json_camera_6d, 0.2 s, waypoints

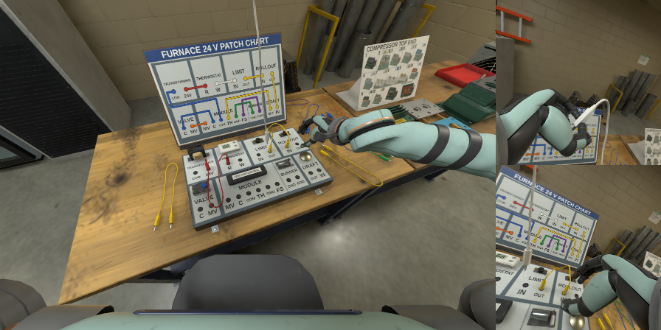R 169 -83 507, -35 39 85, 6 -90 44, 37, tips 13 14 104, 20 64 105, 6 64 105. L -57 -325 210, 77 -8 64, 50 71 -51, 3, tips 15 -27 90, 15 -48 92, 5 -38 52. Base. Head 0 49. Camera 570, 0 -58 -81
{"right": {"position": [0.169, -0.083, 0.507], "rotation": [-0.934, -0.203, -0.295, 0.057, -0.897, 0.438], "gripper": 0.037, "thumb": [0.013, 0.014, 0.104], "index": [0.020, 0.064, 0.105], "middle": [0.006, 0.064, 0.105]}, "left": {"position": [-0.057, -0.325, 0.210], "rotation": [0.408, -0.704, -0.582, 0.496, 0.706, -0.506], "gripper": 0.003, "thumb": [0.015, -0.027, 0.090], "index": [0.015, -0.048, 0.092], "middle": [0.005, -0.038, 0.052]}, "base": [0.000, 0.000, 0.000], "head": [0.000, 0.851]}

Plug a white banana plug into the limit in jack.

{"right": {"position": [0.169, -0.083, 0.507], "rotation": [-0.934, -0.203, -0.295, 0.057, -0.897, 0.438], "gripper": 0.037, "thumb": [0.013, 0.014, 0.104], "index": [0.020, 0.064, 0.105], "middle": [0.006, 0.064, 0.105]}, "left": {"position": [-0.057, -0.325, 0.210], "rotation": [0.408, -0.703, -0.583, 0.496, 0.706, -0.505], "gripper": 0.000, "thumb": [0.016, -0.035, 0.087], "index": [0.017, -0.041, 0.089], "middle": [0.005, -0.037, 0.053]}, "base": [0.000, 0.000, 0.000], "head": [0.001, 0.849]}
